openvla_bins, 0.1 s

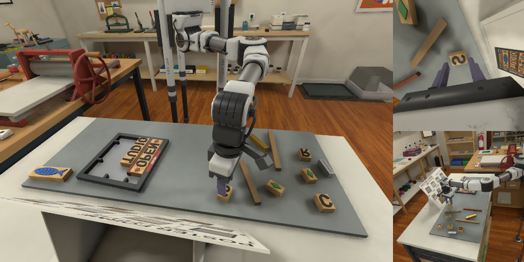R 77 138 490, 5 80 59, -46 54 -70, 45. Base. Camera 469, -4 -81 -59

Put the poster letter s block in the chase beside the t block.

128 131 130 128 127 128 118 128 128 128
